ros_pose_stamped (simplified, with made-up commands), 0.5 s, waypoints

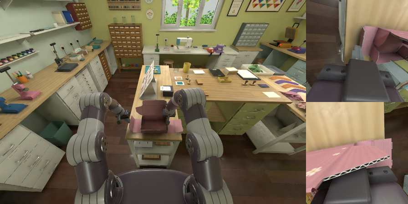R 554 -122 73, 31 -1 -95, -3 -100 0, 0. L 517 199 68, 7 -33 -94, -5 -94 32, 0. Base. Camera 22 2 769, 72 0 -70, 0 -100 0
right_pose: {position: {x: 0.5537, y: -0.1216, z: 0.0727}, orientation: {x: 0.987, y: -0.014, z: 0.157, w: 0.004}}
right_gripper: {position: 0.0000}
left_pose: {position: {x: 0.5173, y: 0.1990, z: 0.0675}, orientation: {x: 0.985, y: -0.020, z: 0.041, w: 0.166}}
left_gripper: {position: 0.0000}
base: {forward: 0.0000, left: 0.0000, turn_left: 0.000}

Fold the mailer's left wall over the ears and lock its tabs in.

right_pose: {position: {x: 0.5564, y: -0.1223, z: 0.0653}, orientation: {x: 0.987, y: -0.014, z: 0.158, w: 0.004}}
left_pose: {position: {x: 0.5174, y: 0.1332, z: 0.0820}, orientation: {x: 0.969, y: -0.024, z: 0.039, w: 0.243}}
left_gripper: {position: 0.0533}
base: {forward: 0.0000, left: -0.0003, turn_left: 0.000}
